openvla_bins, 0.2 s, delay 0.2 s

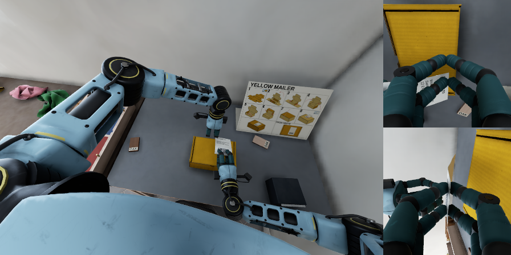R 140 112 616, 1 -69 73, 0 73 69, 0, tips 19 -4 130, 19 7 131, -19 5 130, -19 -6 130. L 97 26 669, -1 58 81, 16 -80 58, 0, tips 19 5 130, 19 -8 131, -19 -5 130, -19 8 130. Base. Camera 1549, 0 -54 -84

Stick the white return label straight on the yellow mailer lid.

127 135 136 128 128 128 0 128 128 128 128 128 128 128 128 128 128 128 128 134 141 138 127 128 128 1 128 128 128 128 128 128 128 128 128 128 128 128 128 128 128
